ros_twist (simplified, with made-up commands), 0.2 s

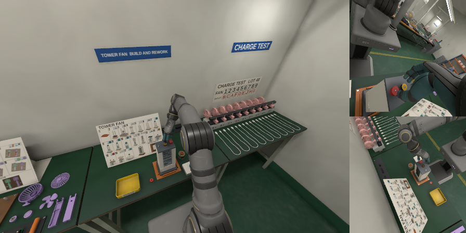R 450 -7 282, 0 0 -100, -61 80 0, 31, tips 13 18 104, 20 61 105, 5 61 105. Base. Camera 21 127 776, 75 -29 -60, -36 -93 0

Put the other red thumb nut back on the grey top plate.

twist: {linear: {x: -0.039, y: 0.111, z: -0.003}, angular: {x: -0.01, y: 0.00, z: -1.07}}
gripper: {position: 0.031}
thumb: {thumb_x: 0.000, thumb_y: 0.000, thumb_z: 0.000}
index: {index_x: 0.000, index_y: 0.000, index_z: 0.000}
middle: {middle_x: 0.000, middle_y: 0.000, middle_z: 0.000}
cmd_vel: {linear: {x: 0.000, y: 0.000}, angular: {z: 0.00}}
